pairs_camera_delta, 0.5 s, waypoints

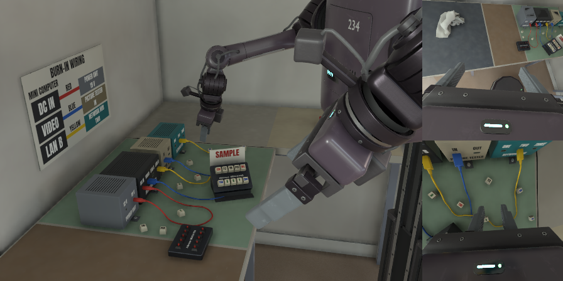R -20 -21 1438, -14 73 67, 29 -61 73, 32. L 78 47 480, -50 51 69, 48 -50 72, 110. Base. Camera 687, -3 -92 -40

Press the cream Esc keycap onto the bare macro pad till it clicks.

R: position x=+86 y=+15 z=+57 rotation rx=-2.7 ry=+20.6 rz=+23.1 | L: position x=+0 y=+0 z=+0 | base forward=+0 left=+0 turn_left=+0.0
